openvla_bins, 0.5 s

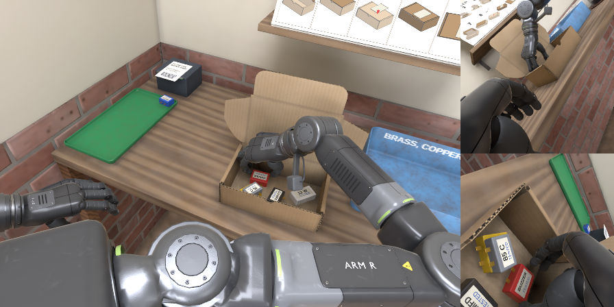R 77 42 804, 7 47 88, -95 -24 20, 48, tips 15 15 124, 24 77 126, 6 79 125, -10 42 56, -22 42 51. L -268 132 655, 36 41 84, -83 55 8, 60, tips 15 -10 125, 21 -84 125, 4 -84 125, -13 -85 121, -28 -87 109. Base. Camera 614, 4 -74 -68

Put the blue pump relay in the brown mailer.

102 84 89 129 129 130 151 128 125 128 128 133 128 129 130 128 128 127 133 128 126 134 128 128 128 128 128 128 159 128 128 128 128 128 128 128 128 128 128 128 128 128 128 128 128 128 128
